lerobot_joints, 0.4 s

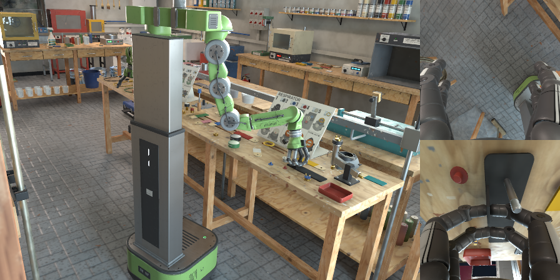R joints 58 7 1 96 130 112 99, 267 -600 846, -8 -30 -95, 96 -27 1, 0, tips 18 -9 130, 18 6 130, -18 5 129, -18 -6 130. L joints 72 -25 73 75 49 -132 97, 212 611 1028, 9 30 -95, 52 -83 -21, 126, tips 18 74 147, 18 -74 147, -18 -74 147, -18 74 147. Torso joints 784. Base. Camera -1242 -1201 1574, 74 57 -37, 62 -78 5
{"right_j1.pos": 57.8, "right_j2.pos": 7.3, "right_j3.pos": 1.2, "right_j4.pos": 96.4, "right_j5.pos": 130.0, "right_j6.pos": 112.5, "right_j7.pos": 99.2, "right_grip.pos": 0, "right_thumb_x.pos": 18.4, "right_thumb_y.pos": -8.8, "right_thumb_z.pos": 130.1, "right_index_x.pos": 18.4, "right_index_y.pos": 5.8, "right_index_z.pos": 130.1, "right_middle_x.pos": -18.4, "right_middle_y.pos": 5.1, "right_middle_z.pos": 129.3, "right_ring_x.pos": -18.4, "right_ring_y.pos": -5.8, "right_ring_z.pos": 129.7, "left_j1.pos": 72.4, "left_j2.pos": -24.5, "left_j3.pos": 72.7, "left_j4.pos": 74.7, "left_j5.pos": 48.5, "left_j6.pos": -132.2, "left_j7.pos": 96.9, "left_grip.pos": 100, "left_thumb_x.pos": 18.4, "left_thumb_y.pos": 74.0, "left_thumb_z.pos": 146.6, "left_index_x.pos": 18.4, "left_index_y.pos": -74.1, "left_index_z.pos": 146.5, "left_middle_x.pos": -18.4, "left_middle_y.pos": -74.1, "left_middle_z.pos": 146.5, "left_ring_x.pos": -18.4, "left_ring_y.pos": 74.1, "left_ring_z.pos": 146.5, "t1.pos": 783.5, "forward.pos": 0.0, "left.pos": 0.0, "turn_left.pos": 0.0}

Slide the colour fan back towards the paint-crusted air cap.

{"right_j1.pos": 57.8, "right_j2.pos": 7.4, "right_j3.pos": 1.2, "right_j4.pos": 96.2, "right_j5.pos": 130.0, "right_j6.pos": 112.7, "right_j7.pos": 99.0, "right_grip.pos": 9, "right_thumb_x.pos": 18.4, "right_thumb_y.pos": -17.0, "right_thumb_z.pos": 130.4, "right_index_x.pos": 18.4, "right_index_y.pos": 15.4, "right_index_z.pos": 130.4, "right_middle_x.pos": -18.4, "right_middle_y.pos": 13.7, "right_middle_z.pos": 129.8, "right_ring_x.pos": -18.4, "right_ring_y.pos": -13.6, "right_ring_z.pos": 130.2, "left_j1.pos": 72.4, "left_j2.pos": -24.5, "left_j3.pos": 72.7, "left_j4.pos": 74.6, "left_j5.pos": 48.5, "left_j6.pos": -132.2, "left_j7.pos": 96.9, "left_grip.pos": 100, "left_thumb_x.pos": 18.4, "left_thumb_y.pos": 74.0, "left_thumb_z.pos": 146.6, "left_index_x.pos": 18.4, "left_index_y.pos": -74.1, "left_index_z.pos": 146.5, "left_middle_x.pos": -18.4, "left_middle_y.pos": -74.1, "left_middle_z.pos": 146.5, "left_ring_x.pos": -18.4, "left_ring_y.pos": 74.1, "left_ring_z.pos": 146.5, "t1.pos": 783.6, "forward.pos": -0.1, "left.pos": -0.1, "turn_left.pos": 0.0}
